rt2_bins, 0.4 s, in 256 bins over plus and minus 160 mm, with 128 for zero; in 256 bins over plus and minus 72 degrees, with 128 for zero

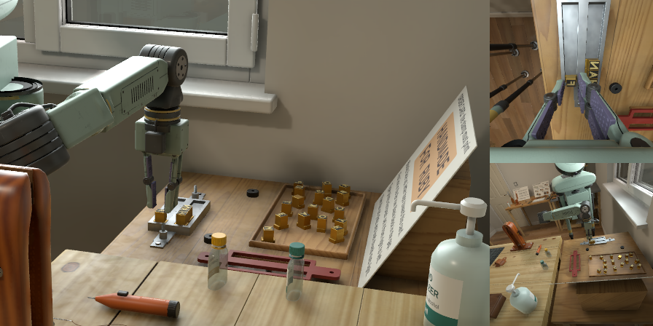R 503 -6 59, 0 0 -100, 97 -23 0, 24. Base. Camera 635 -1395 585, 1 95 -31, 100 0 4

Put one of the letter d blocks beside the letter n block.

0 164 141 137 128 128 80 196 128 128 128
